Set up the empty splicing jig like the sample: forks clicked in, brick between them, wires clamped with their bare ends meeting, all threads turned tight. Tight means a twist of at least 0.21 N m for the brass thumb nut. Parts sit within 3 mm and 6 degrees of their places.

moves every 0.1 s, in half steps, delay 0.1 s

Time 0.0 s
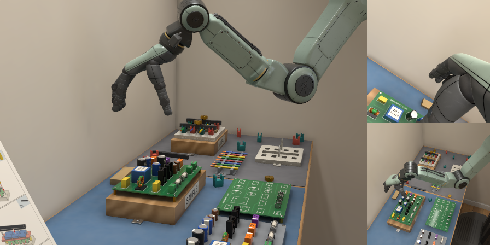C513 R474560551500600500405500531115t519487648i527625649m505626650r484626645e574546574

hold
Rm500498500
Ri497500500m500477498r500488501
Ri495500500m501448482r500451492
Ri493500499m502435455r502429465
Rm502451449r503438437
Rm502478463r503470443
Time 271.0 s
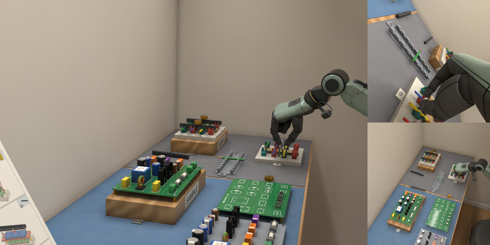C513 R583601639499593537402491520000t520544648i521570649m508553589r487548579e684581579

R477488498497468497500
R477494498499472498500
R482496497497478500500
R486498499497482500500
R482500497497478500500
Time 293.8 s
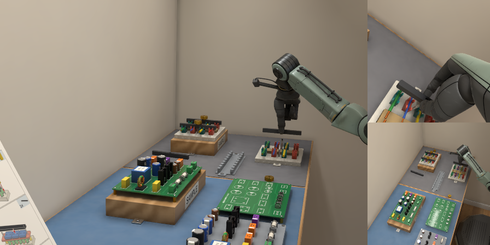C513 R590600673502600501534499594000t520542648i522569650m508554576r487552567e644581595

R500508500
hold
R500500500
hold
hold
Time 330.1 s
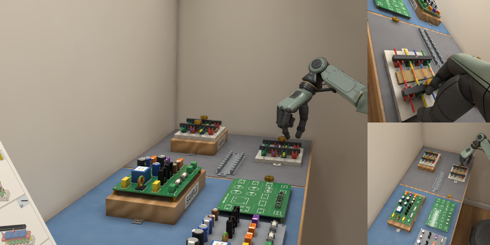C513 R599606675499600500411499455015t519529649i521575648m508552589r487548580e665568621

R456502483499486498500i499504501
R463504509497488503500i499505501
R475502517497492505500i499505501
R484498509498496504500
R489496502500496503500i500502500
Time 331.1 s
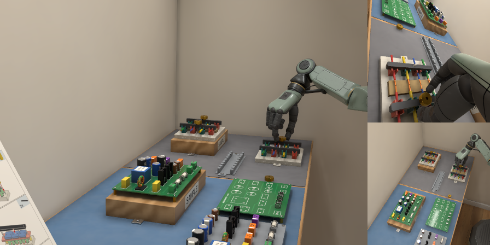C513 R589606672497600498417496444019t519530649i520583650m508553589r487548580e659565624

hold
hold
hold
hold
R500500497
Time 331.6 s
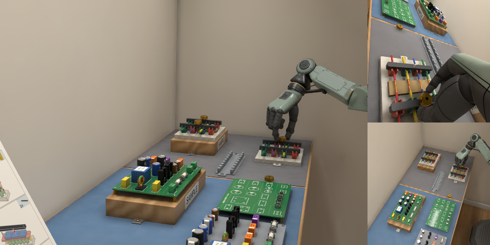C513 R589606672497600498417496444019t519529649i520582650m508553589r487548580e659565624

hold
hold
R500500500500476500500
R500500500500454500500
R498498501500454500500
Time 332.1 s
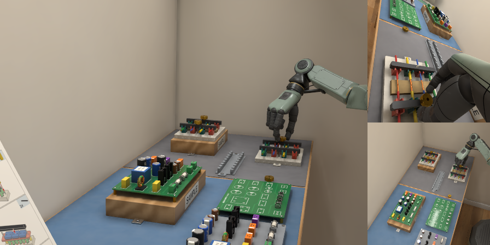C513 R590606672497600498425496434019t519529649i520582650m508553589r487548580e658564625

R498498501500464500500
R500498500500480500500
hold
hold
hold
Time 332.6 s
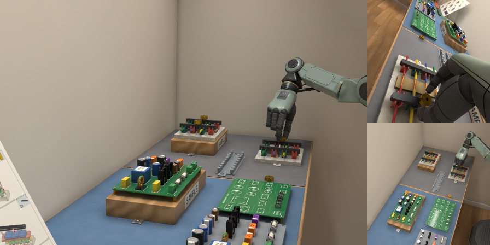C513 R589606672497600497441496419019t519529649i520582650m508553589r487548580e653558631

hold
hold
R500500500
R500502500
R500502500500498500500
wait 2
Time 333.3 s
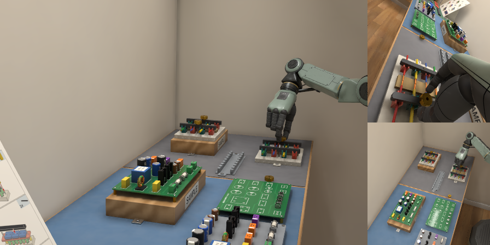C513 R589606672497600497441496419019t519529649i520582650m508553589r487548580e653557631

Rt500502500i500498500
Rt500505500i500495500
hold
Rt500504500i500495500
Rt500504500i500495500
Rt500499500i501495500
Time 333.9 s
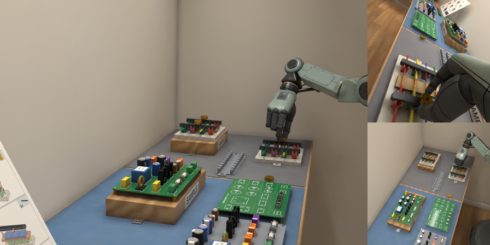C513 R589606672497600497442496419012t519534649i520577650m508553589r487548580e653557631

Rt501504499i501495499
Rt501514496i502486495m500500497r500501497
Rt502524493i503478492m500500496r500500496
Rt502525492i504477491
Rt503525492i504476492m500500496r500500497
Ri504476491m500500496r500500497
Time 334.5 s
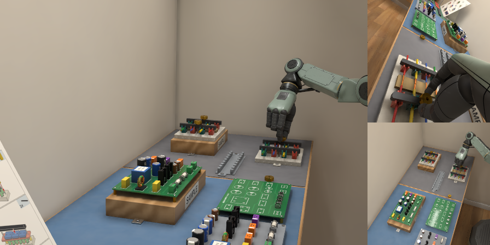C513 R589606672497600497442496419009t519536648i521575650m508553586r487548576e653557631

Rr500500497
Rm500500496r500500497
Rm500500496r500501497
hold
Rm500500497r500501497
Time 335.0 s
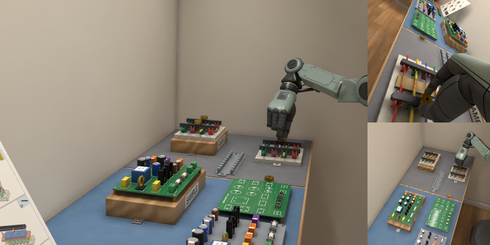C513 R589606672497600497442496419009t519536648i521575650m508553579r487549571e653557631

R501498502
Rm500501497r500501498
hold
Rr499502499
hold
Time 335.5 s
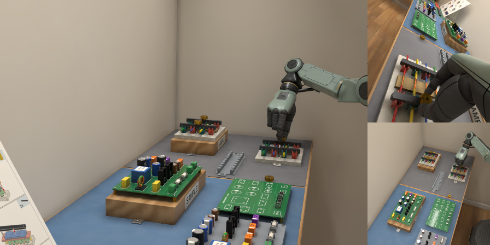C513 R589606672497600497442496419009t519536648i521575650m509554575r486551568e653557631

hold
R500498500500514500500
R500498500500536500500
R501498502500552500500
R500498503500558500500
R498498504500558500500
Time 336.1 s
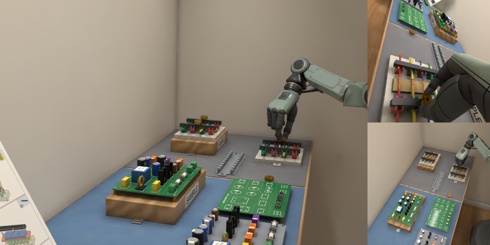C513 R590606672497600497421496439009t515536648i521575650m509554575r486552568e659564624

R498498504503558500500t509524492
R500498506503558500500
R500498506501560502500t512525492
R501498504501560502500
R501498504501558502500
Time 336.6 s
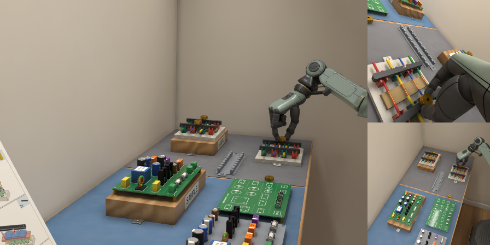C513 R589606672497600499402496483009t514536648i521574650m509554575r486552568e666572613

R503498503500558500500
R503498503502560499500
R503498503503560500500t516525492i503477492
R503498497500560500500
R502498493500558500500
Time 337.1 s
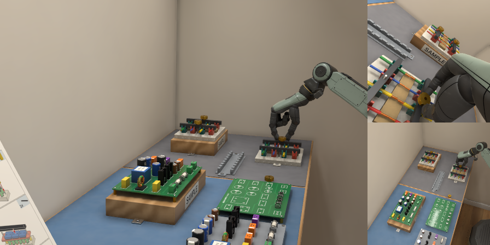C513 R590606674496600502409496542006t513539647i521573650m509554575r486552568e672577599

R499498490500558500500t516522493
R499498496500492500500 B500500500
Rt508521493i504477491
R495498494
R492498488t503522493
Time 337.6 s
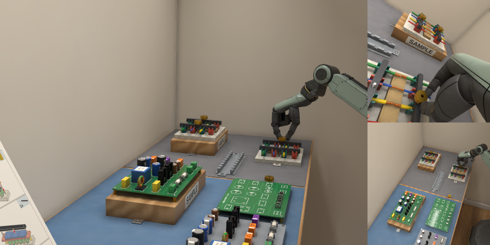C513 R591606675497600503416496554001t517542647i521571649m509554575r486552568e672578598

hold
R495498488
Rt505515495i503482493
R494496490t502505499i501493498
R494492490t500499500i500501500
Rt501499500
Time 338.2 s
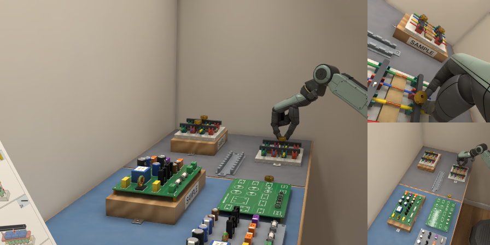C513 R591606675497600503416496554000t513544647i521571650m509554575r486552568e672578598

R495494491500496500500t501499500
R496498493500472500500i500499499
R498502494499446498500t503498499i500500499
R500504497499432498500t505493500i500504499m500500502r500499503
R499502498497426500500t507488501i499508500m500496505r500498507
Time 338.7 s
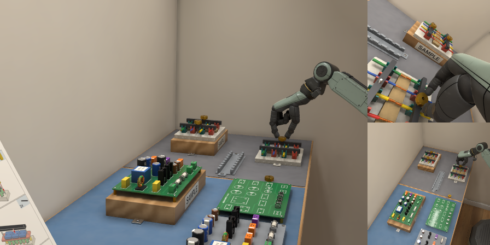C513 R590605674497600502407496536005t512541647i521576650m509554575r486552568e671577601

R499500498497424500500t508487502i499509500m500500507r501497508
R498498501500422500500t504493501m500500507r501498508
R500498503500422500500t501498501i500501501m499500508
R501500502499422498500m499500507r500500503
R500500500499422498500i500498500m500500503r500500502
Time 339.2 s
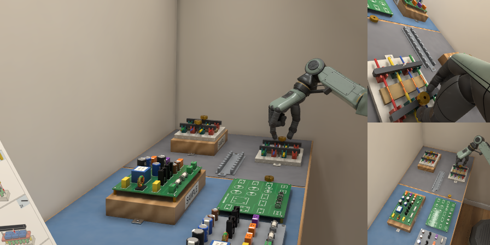C513 R590605673496600500407496464022t520528648i520585650m508552584r487548578e663568619

R499498498499420498500t500501500m500501502
R499500498499438498500m500500502
R500504500499472498500
Rm500500501
R500500500
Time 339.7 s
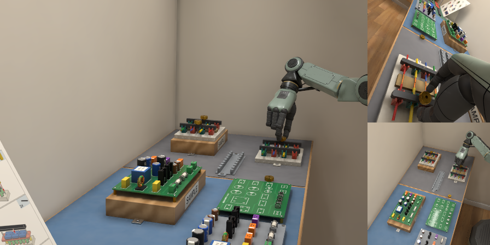C513 R590606673498600497442496419020t520529649i520584650m508552589r487548580e653557632

hold
hold
hold
hold
R500502500
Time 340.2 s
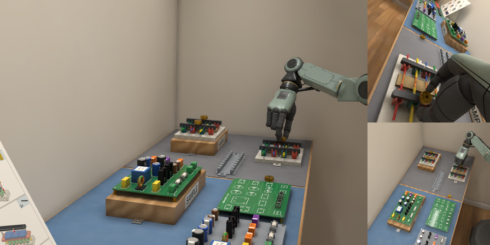C513 R590606673498600497442496419020t520529649i520584650m508552589r487548580e652557632

hold
hold
hold
R498498494
R496498490
hold
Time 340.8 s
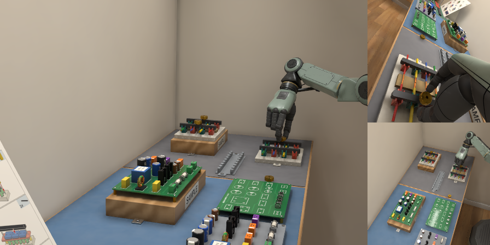C513 R589606672498600497442496419020t520529649i520584650m508552589r487548580e652557631

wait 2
Rt500501500
Rt500505500i500496500
hold
Ri500496500
Rt500504500i501496500
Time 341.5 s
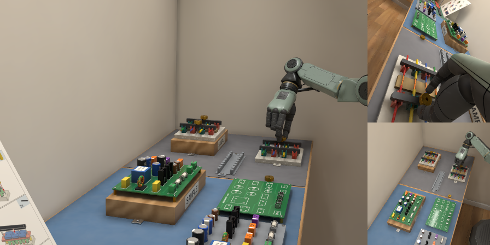C513 R589606672498600497442496419014t520533649i520580650m508552589r487548580e652557631

Rt500504500i501496500
Rt499499500i500496500
Ri500496500
Rt501509498i501493498m500500499r500500499
Rt502519495i503484495m500500496r500500496
Rt502520494i503484494
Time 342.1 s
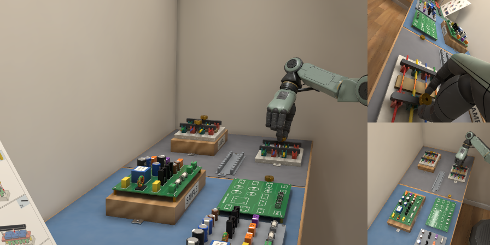C513 R589606672498600497442496419011t520535649i521576650m508552589r487548579e652557631

Rt501518495m500500496r500500496
Rt502518495i502483495m500500496r500500497
Rt502518495i502482495m500500496r500500497
Rt502519494m500500496r500500497
R500500500498506501500i503481494m500500496r500501497
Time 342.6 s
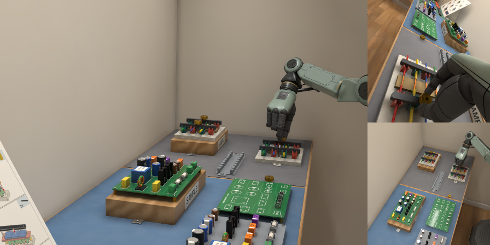C513 R589606672498600497442496419009t519536648i521575650m508552582r487548573e652557631

R500500500500526500500t503521494m500500496r500501497
R500500500500546500500t503523493i503479492m500500496r500501497
R500500500500554500500t504525492i503477491m500501497r500501497
R498500501500558500500t507525492
R497500503501558502500t510525492i503478492m500501499r499501498
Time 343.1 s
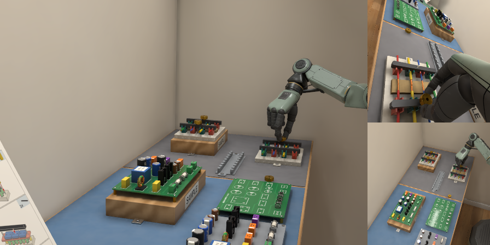C513 R590606672497600497418496443009t513536648i522575650m508553577r487550569e660565623

R498500504501558502500t513526492m500501499r499502499
R502500499500558500500
R502500496500558500500
R503500495500558500500
R503500497500558500500t515525492
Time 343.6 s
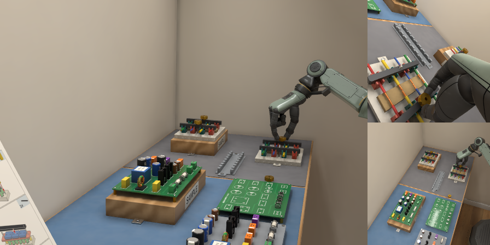C513 R589606672496600499400496495008t513537648i522574649m508554576r486552567e668574609

R502500499502558499500
R503500500502558499500
R503500497500558500500t517525492i502479492
R499498496500482500500
hold
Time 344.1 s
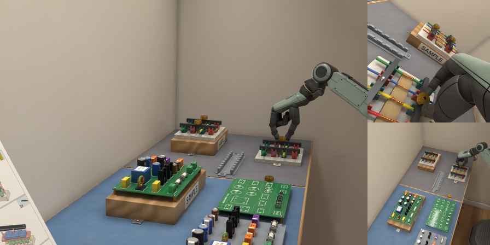C513 R590606673496600501409496541006t513539647i521574649m508554576r486552567e671576602

Rt515522493
hold
R496498490
hold
R498498491t508514496i502488496
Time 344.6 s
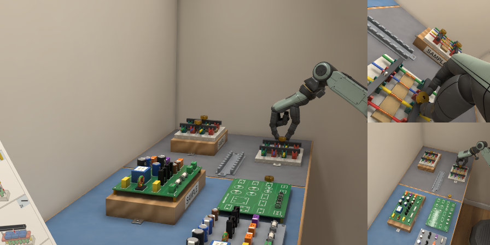C513 R590606674496600501403496525006t517539648i521574649m508554576r486552567e670576604

R498496491t501503500i500498500
R496494490t500499500i500501500
R498494491
Rt502500499i500500499
Ri500500499
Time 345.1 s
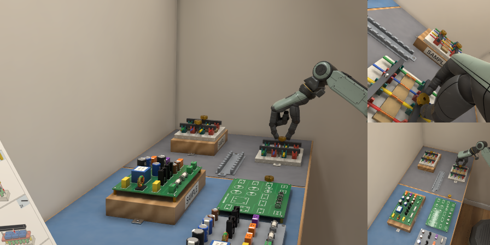C513 R589605673496600501403496525011t515535648i521576650m508554576r486552567e670576604

Rt503498500i500503500
R499502498t504494500i499507500m500500502r500498505
R499502498t506493501i499508501m500498509r500499506
R499504498t505494501i499505501m500499510r500499506
Rt502498501i500501501m500498509r500499506
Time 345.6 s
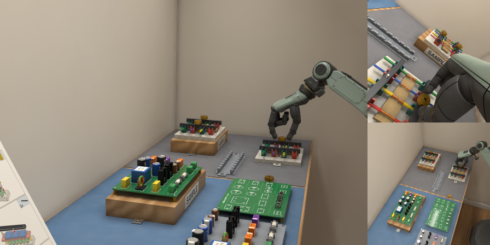C513 R589605673496600500403496525020t520529648i520584650m508553581r486551572e670576604

Rt499500500i500499500r501499505
Rm500500503r501498505
Rt499502500m500501503
Rr500499502
Rt500503500i500497500
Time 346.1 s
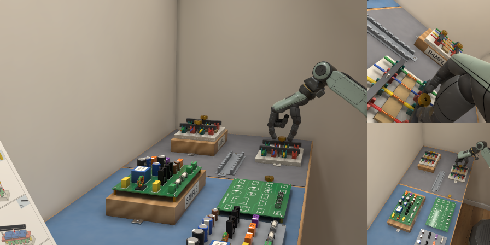C513 R589606673496600500403496525020t520529649i520584650m508552588r487548579e670576603

R500502497t500505500i501495500
R502502496502500499500t500505500
Rt500505500i501495500
Rt500505500i500495500
Rt500505500
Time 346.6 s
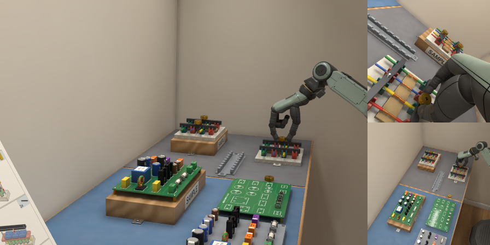C513 R590606672497600501403497525013t520534649i521579650m508553589r487548580e670576603

Rt500503499i500497499
Rt501512496i502488496m500500498r500500498
Rt502521493i503479493m500499496r500500496
Rt502525491i504476491
Rm500500496r500500496
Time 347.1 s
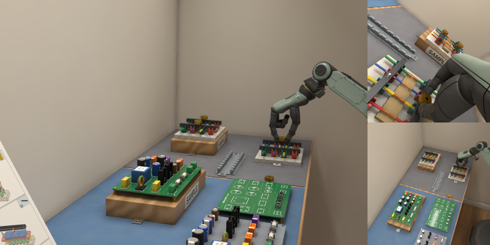C513 R590606672497600501403497525009t520536648i521576650m508552587r487548577e670576603

Rm500500496r500500497
Rt502524492i504476492m500500496r500500497
Rm500500496r500501497
hold
Rm500500496r500501497
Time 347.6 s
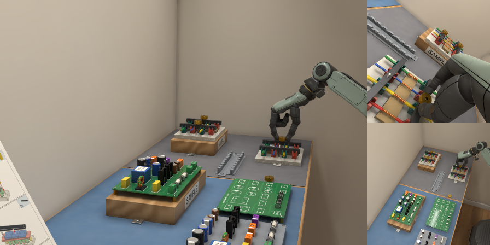C513 R590606672497600501403497525009t520536648i521576650m509552581r487549572e670576603

hold
Rm500500497r500501497
hold
R499500498500506500500m500501498r500501498
R499500498500522500500
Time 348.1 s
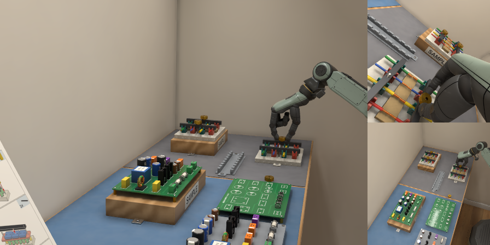C513 R590606672497600501404497527009t520536648i521576650m509553577r487551568e670576602

R499500498500536500500
R499500498501540502500
R499500498501534502500
R500500500500518500500
Rt509524493m500501500r500501500
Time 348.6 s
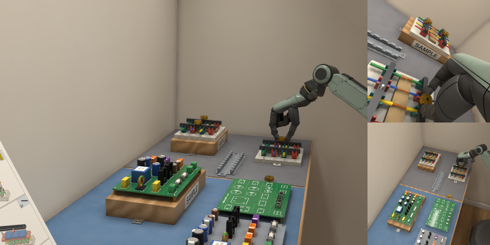C513 R589606672497600502415496553008t514537648i521575650m509553576r487551568e672578597

hold
hold
Rt510525492i503478492
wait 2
R500500500500516500500t511525492
R500500500500530500500
R500500500502532499500
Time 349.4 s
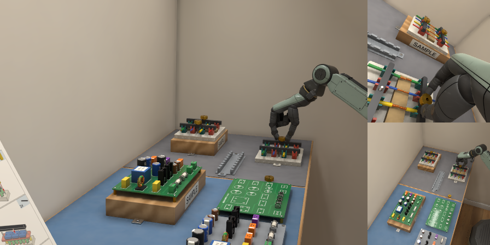C513 R589606672497600502420496559009t514537648i521574650m509554576r487552568e672578596

R500500500502530499500t513525492i504479492
R502500499500520500500
R502500499
hold
Rt515525492
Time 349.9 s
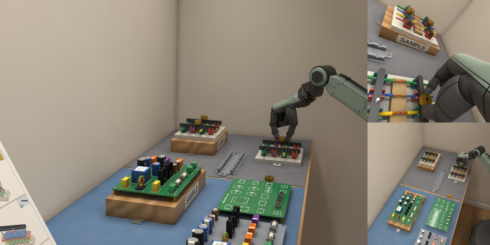C513 R589606672497600503431496572008t513537648i523574650m509554576r487552568e672578594

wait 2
Rt517531489i503474490
Rt517532488i503473489
R499500496i503472488
R497500497500504500500t517532487
R496500495500514500500
R493500492500526500500i498470486
R492500494500530500500t516531488i497469486
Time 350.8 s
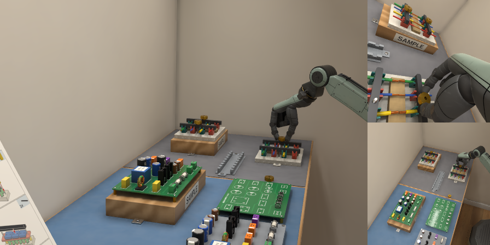C513 R590606673498600503434496575007t517538648i530574650m509554576r487552568e672578594

R493500495500530500500
R497500497500520500500t522532487i501471487
R499500498i503473489
hold
hold
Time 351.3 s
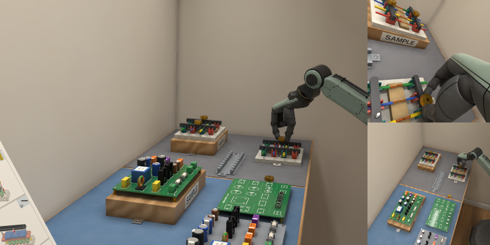C513 R590606672499600504450496586008t514537648i526574650m509554576r487552568e671578593

Ri499470487
hold
hold
Ri502472488
Rt516526491i503479492
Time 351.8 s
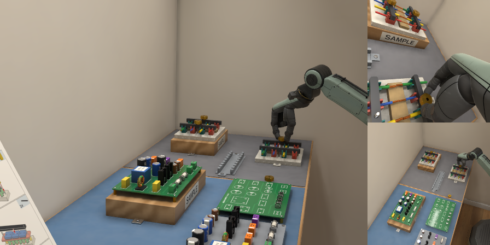C513 R589606672499600504449496586009t515537648i522575650m509554576r487552568e671578593

Rt506509498i502493498
Rt499500500i501500500
Rt499499500
Rt500499500i500501500
hold
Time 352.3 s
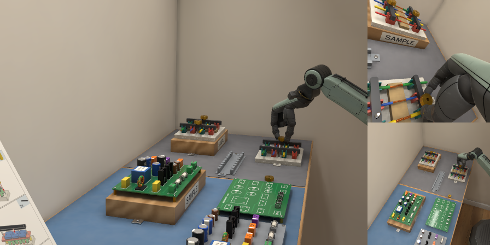C513 R589606672498600504450496586011t514535648i522576650m509554576r487552568e671578593

Rt501498500i500503500
Rt503493500i499507500m500499504r500499503
Rt505492500i498508500m500499507r500499506
Rt504496500i498504500m499500507r500499506
R500498500i499500500m499500507r500499507
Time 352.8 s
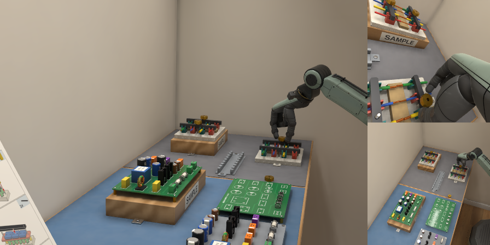C513 R589606672498600504450496587022t517528648i521584650m509553581r487551572e671578593

Rt501502500m499500507r500499506
R500496500m500498505r500498505
R500496500m500500504
R500492500m500500502
R500484500r500500501
